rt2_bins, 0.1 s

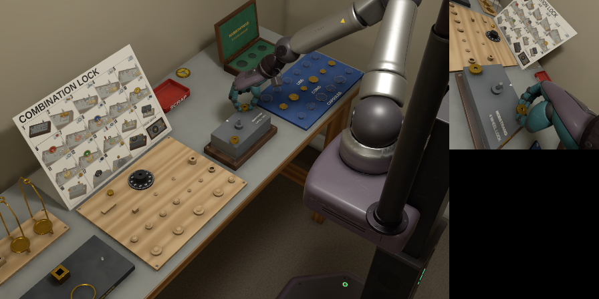R 513 -143 86, 0 0 -100, 85 53 1, 17, tips 15 30 124, 24 63 125, 6 63 125, -11 42 56, -22 41 51. Base. Camera -231 985 1272, 41 -57 -71, -81 -59 0

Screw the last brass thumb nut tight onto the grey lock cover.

0 128 128 128 128 128 128 196 128 126 128 128 130 128 128 130 128 128 128 128 128 128 128 128 128 128
